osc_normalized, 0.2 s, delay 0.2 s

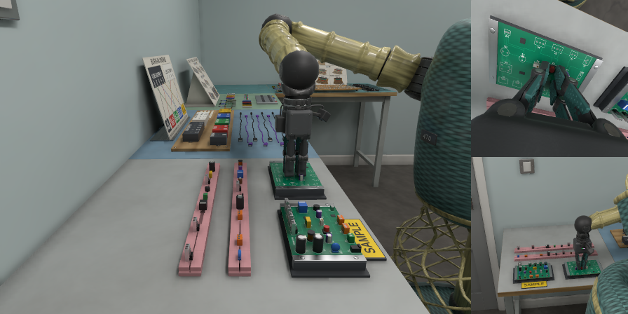R 549 33 44, 0 0 -100, 4 100 0, 14. Camera 729 772 327, -5 -95 -32, -100 5 -1

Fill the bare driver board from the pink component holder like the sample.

[0.011, -0.005, 0.071, 0.000, 0.000, 0.000, 0.76]
